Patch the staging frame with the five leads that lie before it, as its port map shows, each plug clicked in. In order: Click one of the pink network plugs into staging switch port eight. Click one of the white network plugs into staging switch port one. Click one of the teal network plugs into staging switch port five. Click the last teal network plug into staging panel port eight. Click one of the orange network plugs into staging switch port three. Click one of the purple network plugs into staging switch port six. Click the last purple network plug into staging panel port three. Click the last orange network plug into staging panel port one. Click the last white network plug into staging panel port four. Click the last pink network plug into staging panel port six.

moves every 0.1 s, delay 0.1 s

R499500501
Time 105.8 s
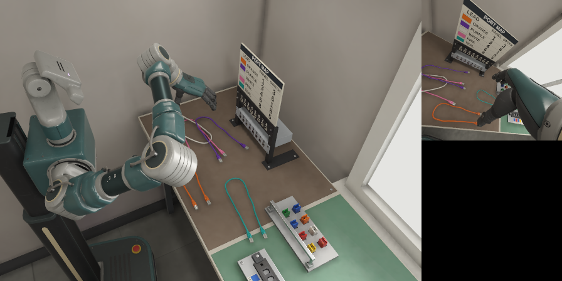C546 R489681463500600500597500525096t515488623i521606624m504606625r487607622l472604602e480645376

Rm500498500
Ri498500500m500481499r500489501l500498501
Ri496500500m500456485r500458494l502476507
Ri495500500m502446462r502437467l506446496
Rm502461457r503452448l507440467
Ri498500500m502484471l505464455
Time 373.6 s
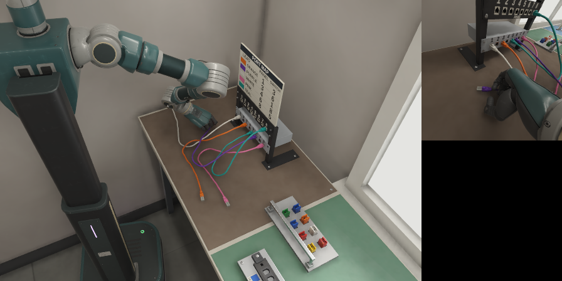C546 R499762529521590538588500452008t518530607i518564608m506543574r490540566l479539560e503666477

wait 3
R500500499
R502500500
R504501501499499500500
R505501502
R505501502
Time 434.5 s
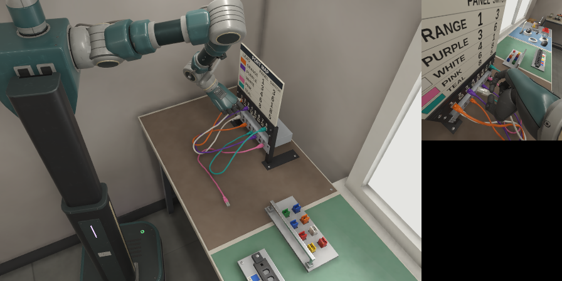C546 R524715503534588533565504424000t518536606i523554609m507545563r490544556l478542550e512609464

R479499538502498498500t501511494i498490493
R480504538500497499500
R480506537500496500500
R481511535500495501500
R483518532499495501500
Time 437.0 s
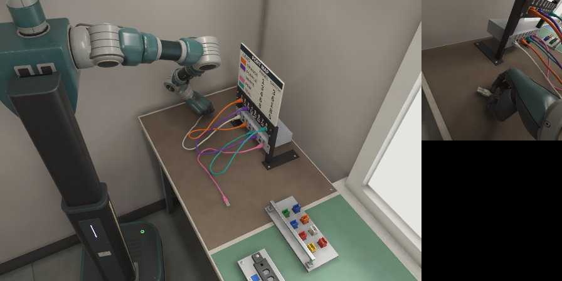C546 R497765550517593531584502447000t516536607i519555609m507545562r490544555l478542550e497660505

hold
hold
hold
R500501499500499499500
R499503499502497498500
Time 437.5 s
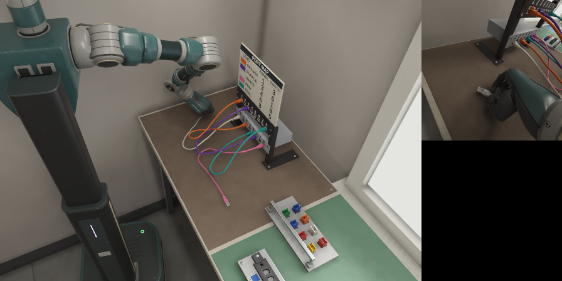C546 R497765550517593531585502447000t516536607i519555609m507545563r490544555l478542550e497660505

R499505499503496497500
R499505498503496497500
R500505499
R499505499501499499500
R499505499
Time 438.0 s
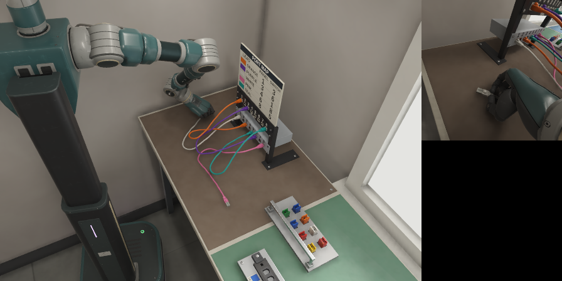C546 R497767550519591535587500451000t517536607i519555609m507545563r490544555l478542550e495662505

R499499499t501514493i503485490r500500501l501500501
hold
Ri503485489
hold
hold
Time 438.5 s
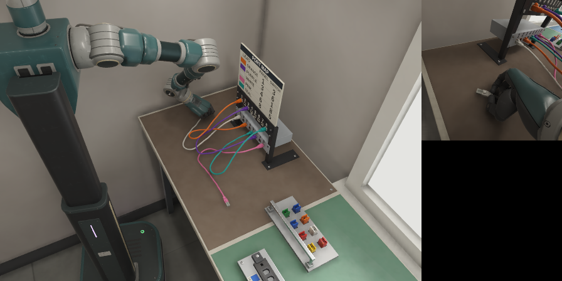C546 R497767550519591535587500451000t517536607i519555609m507545563r490544556l478542551e496662505

hold
Rt501508496i502491494
Rt500501499i500498499
Rt500499500i500501500
R499500499t500498500i499502500
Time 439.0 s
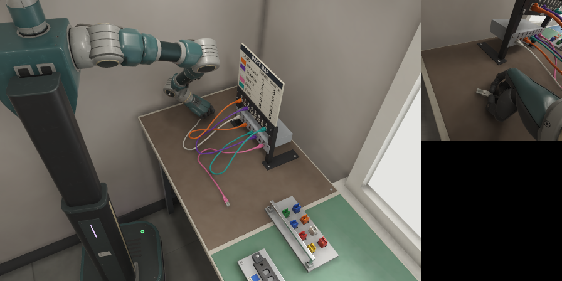C546 R497767550519591536587500451000t517536606i520555609m507545563r490544556l478542551e496662505

Rt500497500i499503500
Rt500496500i499503500
Rt500496500i499506500m500499503r500498502l500499502
Rt500499500i499505499m500499506r500499503l501498503
Ri499503499m500500506r500498506l501498505
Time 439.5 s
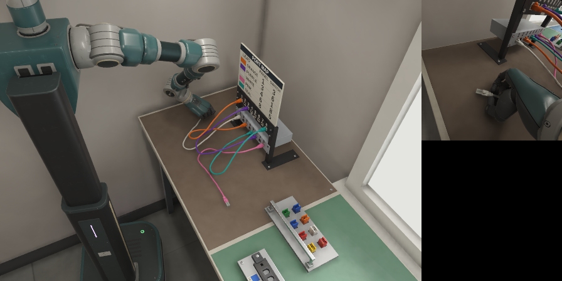C546 R497767550519591535587500451006t517531606i518561609m507544565r490542557l478541552e495662505

Rt501501500m500500506l500499504
Rm500500506r500500503
Rm500500502r500500502l500500502
Ri500499500m500500502r500500502
Rr500500502l500500502
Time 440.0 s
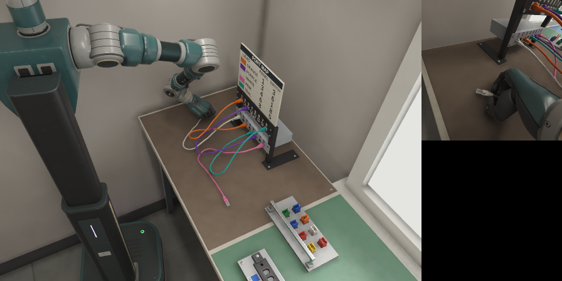C546 R497767550519591535587500451006t518532606i518562608m507544572r490541563l478540557e495662505

Rr500500502
Rr500499501l501500501
Rr500499501
R499499499500498499500
R499499500500495499500
R499500500501492499500
R500500500501490499500
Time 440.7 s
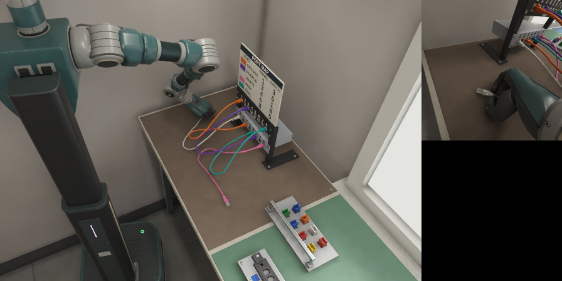C546 R497767550519591536590500455005t518532606i518562608m507544574r490540566l479540559e496662505

R500501499501491499500
R500502499
R499503499
R499504500
R499504499
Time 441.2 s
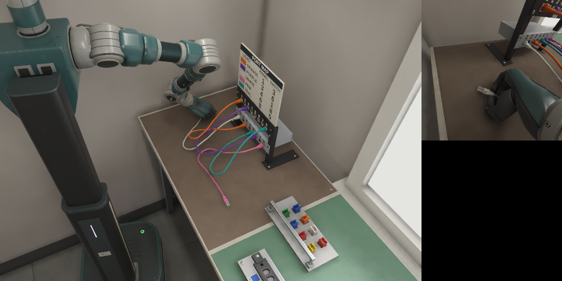C546 R497768550516591539593499464005t518532606i518561608m507544574r490540566l479540559e496662504

R499499499
hold
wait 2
Ri500501500
hold
Rt499503500i500497500
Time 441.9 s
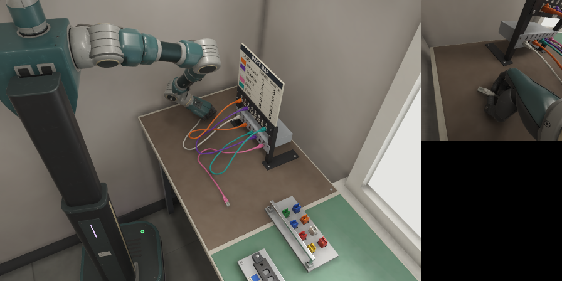C546 R497768551516591539593499464006t518532606i518562608m507544574r490540566l479540559e496662504

Rt500505500i501495500
hold
R499500500i501495500
Rt500501498i500496498
Rt501509494i502490493m500500498r500500497l500500498
R499501499t502517489i503484488m500500497
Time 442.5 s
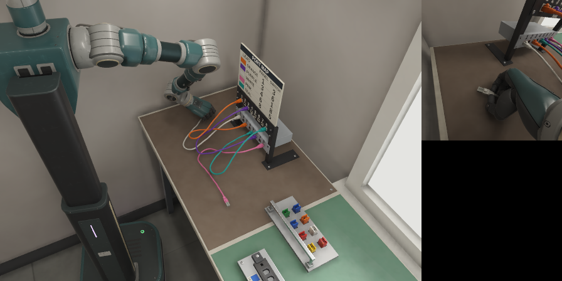C546 R497768551516591539593499464000t518536606i519557608m507544574r490540566l479540559e496662504

R500500499t502516491i503485490m500500497r500500497l500500497
R500500499t501513493i501487492m500500497r500500497
Rt501512494i502487493m500500497r500500497l501501498
Rt502514492i502485491m500500497r500500497l501501498
Rt501512493i501487492m500500497r500500497l500501498
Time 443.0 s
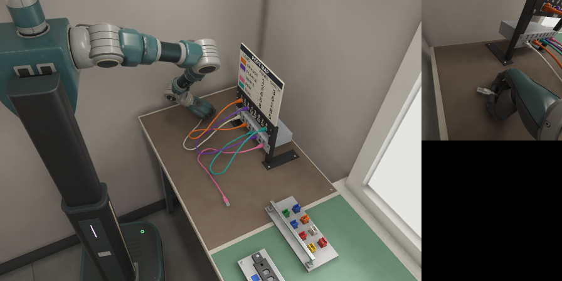C546 R497768551516591539593499464000t518537605i520556608m507544569r490540561l479540555e496662504

Rt502514492i503485490m500500497l500500498
R499501499t502516491i503484489m500500497r500501497l500500498
Rt502518489i503482487m500500497l500501498
Rt503519488i504481486m500501498
Rr499501499l500501499
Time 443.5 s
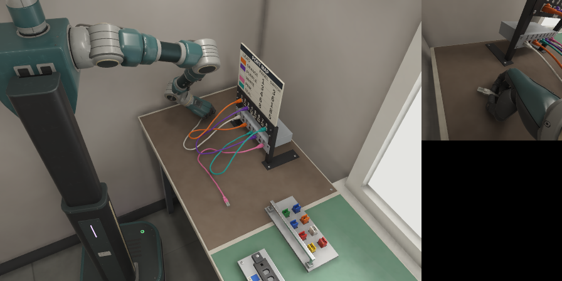C546 R497768551516591539593499464000t518537605i519556608m507544564r490541557l479541552e496662504

hold
hold
R499499498r500502499
R499495498
R499488499
R500481499501501500500t502515491i503484489m500501499
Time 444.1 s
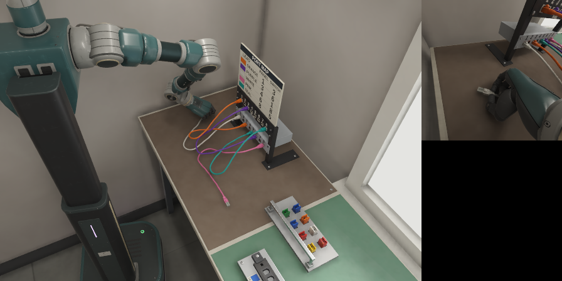C546 R497767551516591539593499464000t518537605i519556608m507545563r490543555l478542551e496662504

R502473497504504498500t501511494i502488492m500501498r500501499l500500499
R504466495507508496500t501508496i501491494
R505461493509511495500m499500500
R507459491510513494500t501510495i501489493m500500501r500499501
R508459489509514493500t502512494i503487492l500500501
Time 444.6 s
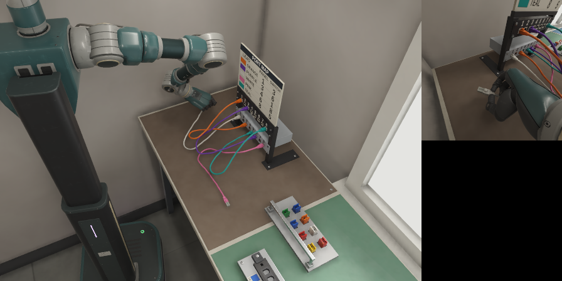C546 R499751549526585546588499453000t517537605i519556608m506546562r490544555l478542550e501654500

R508459487508513494500t503514492i503485490
R507460485508513494500t502516491i502483488
R508461482507513494500t503518490i504482487
R509463479506513495500t503519489i504482487l501500500
R510465476505512495500
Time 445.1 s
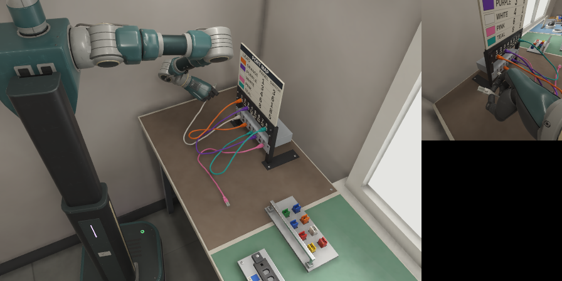C546 R504729542545575549575498434000t518537605i519555607m507546562r490543556l478542551e506645495

R511469472504511496500t503520487i504481486
R512473468503510497500
R515478465502509497500t503518489i504482488
R517484462501507498500t502514492i503486491r499501499l500500499
R518492460501506499500t501510495i502490494m500500499
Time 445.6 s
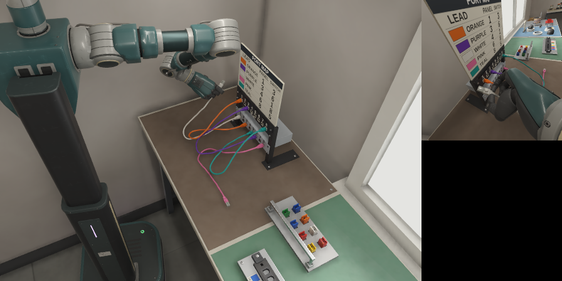C546 R512715527558569544562498421000t518537606i519555607m507546562r490543556l478542551e511634486

R519497459501504499500t501509496i502491495
R519501460500503500500
R520504460499502501500m500500501
R520510462497500503500e501482484
R520515466495499506500
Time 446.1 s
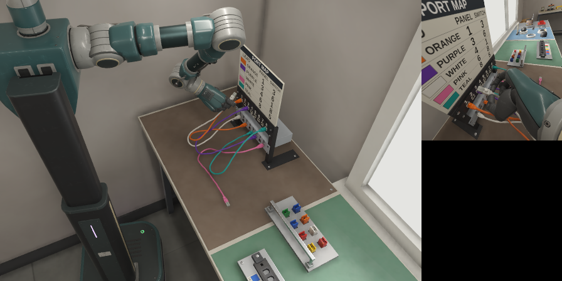C546 R523715506560569541557498418000t517537606i520555608m507546562r489544555l478542550e513622477

R519520475493497509500r500500501l501500501
R517522485491496511500t502512494i501488493
R514518496491496511500t502514492i501486491
R511512503492497510500t502516491i502485490
R507507505495498507500t503515491
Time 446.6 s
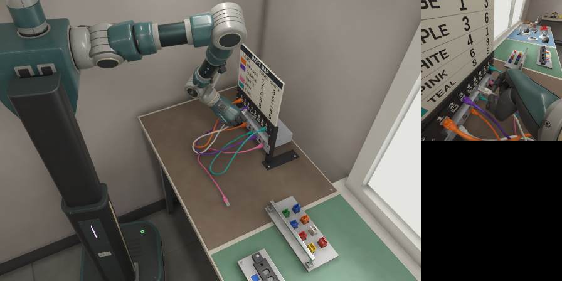C546 R531725498546583533562497422000t517537606i519555608m507546562r490544556l478542551e512617473

R504504503497499505500t502511495i502489494m500500499r500500499l500500499
R502502502498499503500t501509495i501490494
R501501501
R500501500499500501500m500499501
hold
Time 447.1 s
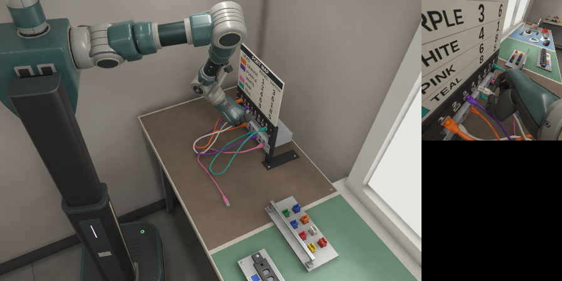C546 R533728499539587530564498423000t517537606i520555608m507546562r490543555l478542550e512616472

hold
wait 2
R500501500
R500503501
R501505502
R502506503
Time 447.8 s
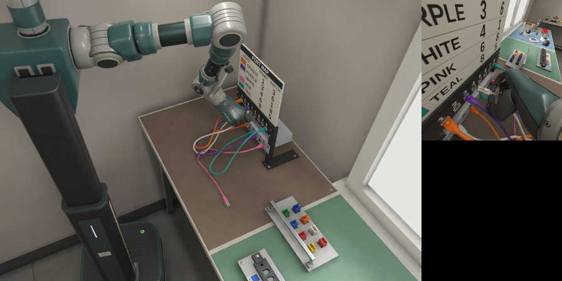C546 R534729499539587529564498423000t517537606i520555608m507545563r490543555l478542550e512617473

R502504502
R502501501
R502500501t502511494i501489493l500500501
Rt502513493i501487492
Rt503515491i502485490
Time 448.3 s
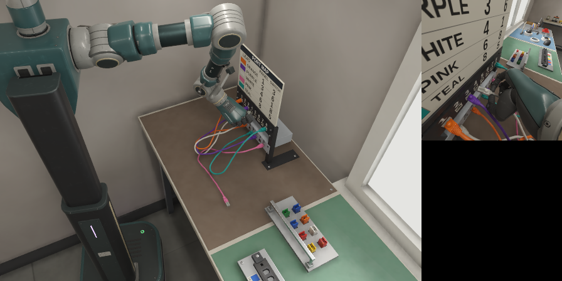C546 R535730500539587529564498423000t517537606i521555608m507545563r490544555l477542551e513618474

Rt503517490i502484489l501500500
Rt504519488i503482487
Rt504521487i504481486
hold
hold
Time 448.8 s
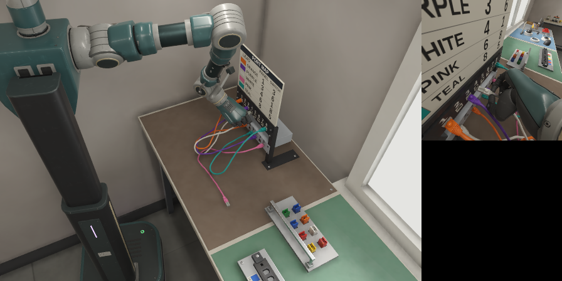C546 R535730500539587529564498423000t516537606i519554608m507545563r490544555l478542551e513618474

R500500501500500500500
R500500502502499501500
R501500502503499502500
R501500501502499503500
R502500501502500502500
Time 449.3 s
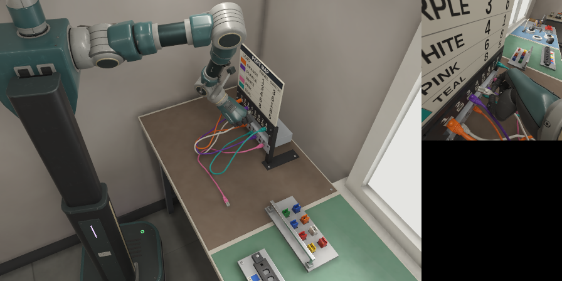C546 R535730501536587532565501424000t516537606i519554608m507545563r490544555l478542551e512617473

R502501500501500501500
R501501499501500501500
R500501499
R500501500
R501500501t504517490i504484489
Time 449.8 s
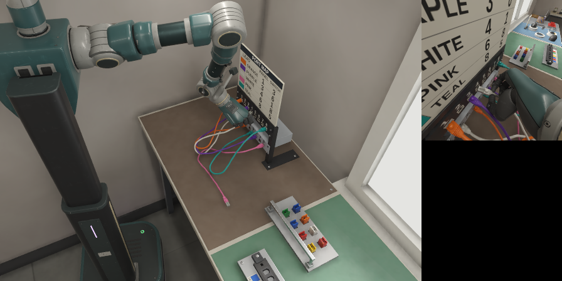C546 R536731501534587534565504424000t516537606i519554608m507545563r490544555l478542551e512616472

R500499501t503513493i502487492m500501499
R499497501500502500500t503515492i503486491
R498496501500504501500t504517490i504484489
R498494501501505501500t504519488i503482487m500500501
R498493502501506500500t505521486i505480485
